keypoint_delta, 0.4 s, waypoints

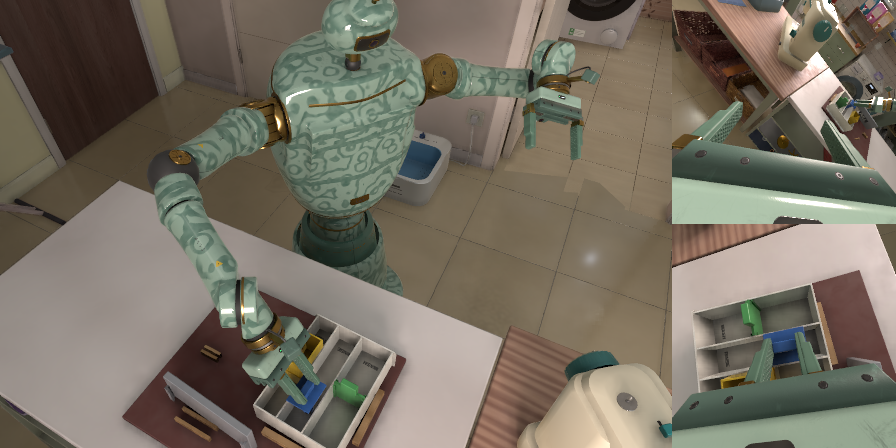R -66 821 394, 46 84 -28, -51 -1 -86, 31. L 451 658 847, -10 53 -84, -93 -35 -11, 110. Base. Camera 921, -1 72 69, 100 2 0

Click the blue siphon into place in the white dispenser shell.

R500526501484500474514501525 L500500500 B500500500
